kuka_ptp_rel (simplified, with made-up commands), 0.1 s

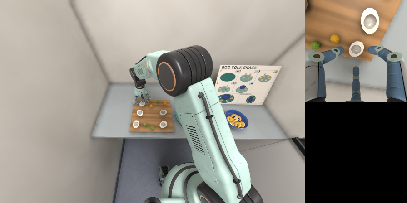R joints -30 41 85 -3 48 -42, 492 290 32, 1 1 -100, 27 96 1, 64, tips 0 -40 147, 35 20 147, -35 20 147. Torso joints 310. Base. Head 0 54. Camera 42 210 642, 58 0 -81, 0 -100 0

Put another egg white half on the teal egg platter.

GRIP(64.3)
